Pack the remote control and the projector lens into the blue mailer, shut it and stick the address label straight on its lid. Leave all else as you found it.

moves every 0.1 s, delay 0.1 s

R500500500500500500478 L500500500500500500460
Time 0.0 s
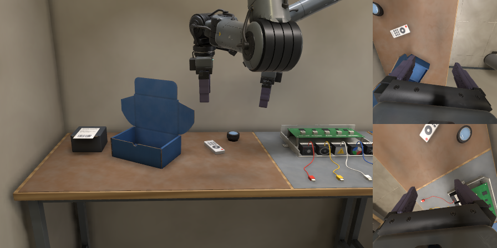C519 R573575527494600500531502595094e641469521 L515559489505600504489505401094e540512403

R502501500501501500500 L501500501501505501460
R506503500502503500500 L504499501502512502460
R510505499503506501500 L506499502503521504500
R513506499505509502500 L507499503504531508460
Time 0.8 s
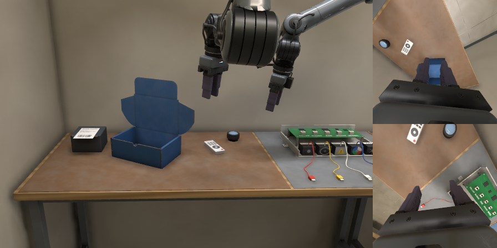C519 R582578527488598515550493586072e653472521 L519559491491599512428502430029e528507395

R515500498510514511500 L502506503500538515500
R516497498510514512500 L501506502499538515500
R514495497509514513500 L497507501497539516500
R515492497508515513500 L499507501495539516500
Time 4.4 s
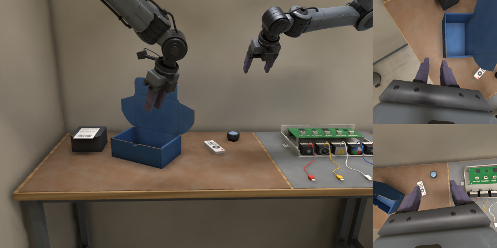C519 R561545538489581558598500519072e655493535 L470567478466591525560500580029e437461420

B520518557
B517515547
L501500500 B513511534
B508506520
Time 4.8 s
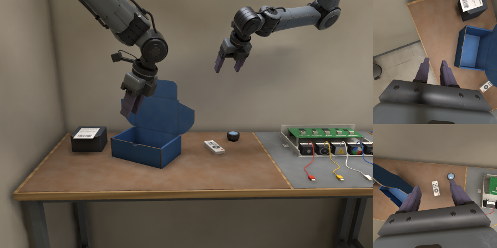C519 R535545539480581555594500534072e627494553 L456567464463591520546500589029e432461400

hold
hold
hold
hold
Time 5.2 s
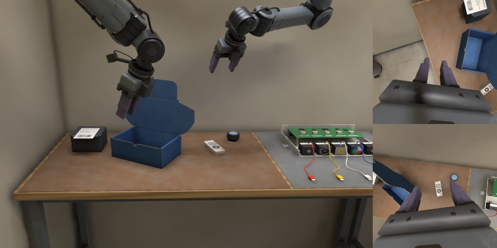C519 R532545539479581555593500537072e621494556 L455567463462591519544500590029e432461396

hold
hold
R500502500 L500502500
R500507500e500507500 L500507500e500507500
R500514500e500515500 L500514500e500514500
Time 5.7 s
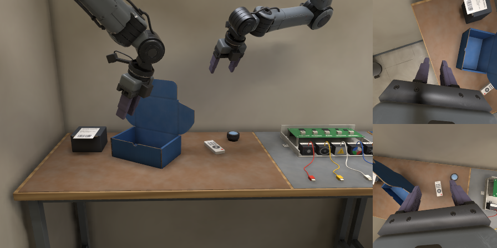C519 R532546539479581555593500537072e621493556 L455567463462591519544500590029e432461397

R500519500e500520500 L500519500e500519500
R500523500e499520500 L500523500e500522500
R500525500e499520500 L500525500e501523501
R500523500e500520500 L500523500e500521501
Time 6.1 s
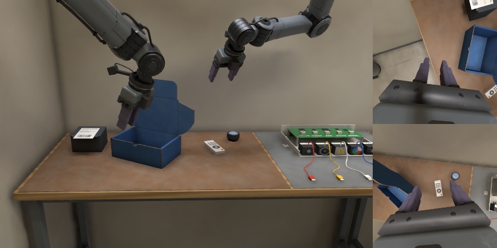C519 R532555539479581555593500536072e621501556 L455577463462591519544500590029e432469397

R500520500e500520500 L500520500e500520500
R500520500e500520500 L500520500e500520499
R500518500e500520500 L500518499e500519499
R500519500e500520500 L500519500e500519500
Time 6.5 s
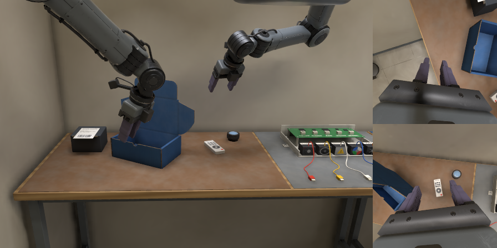C519 R532565539479581555593500537072e621510556 L455586463462591519544500590029e432478397

R500520500e500520500 L500520500e500520500
R501520500e500520500 L500520500e500520500
R500520500e500520500 L500520500e500520500
R500519500e500520500 L500519500e500519500
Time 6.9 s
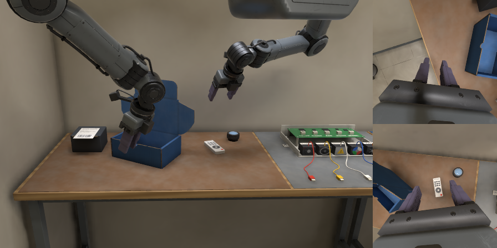C519 R532573539479581555593500537072e621519556 L455595463462591519544500590029e432487397

R500519500e500520500 L500519500e500520500
R500520500e500521500 L500520500e500520500
R500519500e500521500 L500519500e500520499
R500514500e501521499 L500513500e500517498
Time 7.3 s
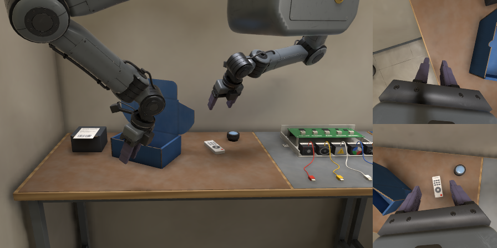C519 R532582539479581555593500537072e621527556 L455603463462591519544500590029e432496397

R500507500e501512499 L500507499
R500502500 L500502500
hold
hold
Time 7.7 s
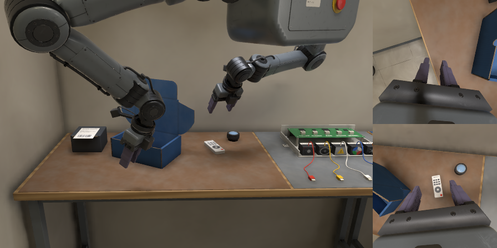C519 R532585539479581555593500537072e621533556 L455606463462591519544500590029e432500396

hold
L499500502
R500498500 L497499512
R500495500 L494497525502501499500
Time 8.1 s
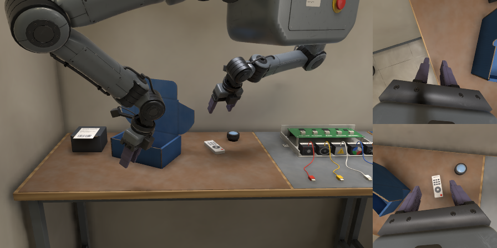C519 R532585539479581555593500537072e621533556 L454606463462591519544500590029e432501397

R500493500 L489494541505503498500
R499491499 L484492553506504498500
R499489499501501501500 L481492560504503499500
R500487500 L482493562
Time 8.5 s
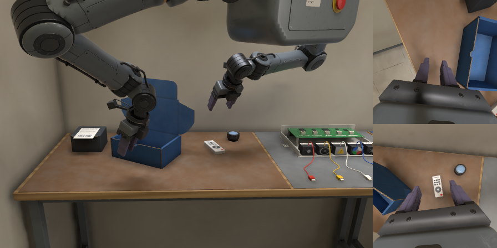C519 R532581538479581555593500536072e621533555 L449603482465590526547493588029e431504403

R500486500 L486496562498498501500e502523558
R500486499 L490501558494497502500
R500487499499500500500 L496506548494497502500
R500490498 L500511533496498502500
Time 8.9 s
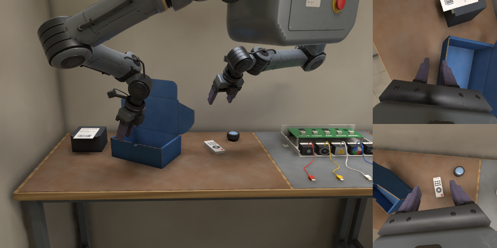C519 R532575538478580555593500536072e621533556 L443602509464591522546497589029e431513427

R500493497500499499500 L501519516
R500494498 L500525505
R500496499500500500500 L500526500
L501522499
